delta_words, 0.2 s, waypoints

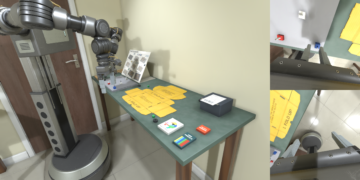R -168 261 716, 0 100 0, -24 0 -97, 110. L -220 386 1161, 0 100 0, 48 0 -87, 29. Base. Camera 1261, -4 38 92, 100 10 0

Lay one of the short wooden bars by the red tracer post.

R away 1 tipaway 0 L up 15 away 47 tipnear 1 close 1 B500500500
